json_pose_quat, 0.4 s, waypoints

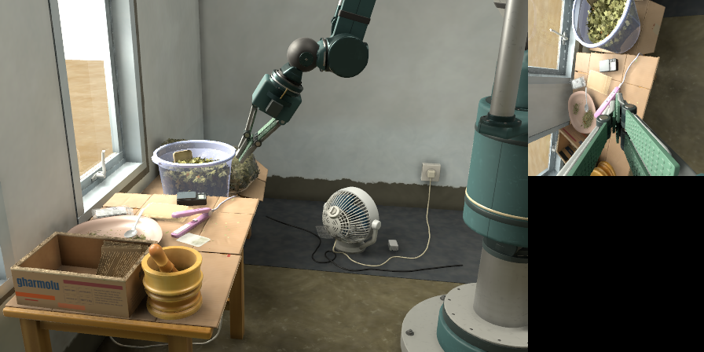R 453 618 197, 36 37 -85, -45 -73 -51, 0. Camera -703 1375 642, 76 -54 -35, -58 -81 0
{"arm": {"position": [0.453, 0.618, 0.197], "rotation": [0.239, -0.923, 0.275, -0.125], "gripper": 0.000}}

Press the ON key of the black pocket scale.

{"arm": {"position": [0.511, 0.597, 0.179], "rotation": [0.184, -0.960, -0.026, -0.208]}}
